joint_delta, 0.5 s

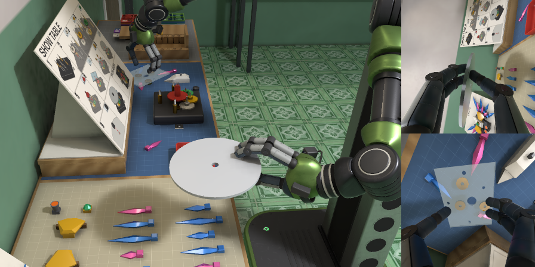R joints 10 20 50 -35 -40 -124, 592 -353 46, 0 0 -100, -70 71 0, 60, tips 0 -39 138, 12 38 139, -12 38 139. L joints 67 -13 77 61 -80 -115, 384 335 177, 88 -45 17, 15 -8 -98, 0, tips 0 9 144, 12 -7 146, -12 -6 145. Torso joints 825. Base. Camera 528 928 625, -9 -83 -56, -100 9 2

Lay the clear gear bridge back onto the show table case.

R500500500500500500566t500466508i500535508m500535508 L500500500501500499500t500475486i500525485m500524485 B500500500
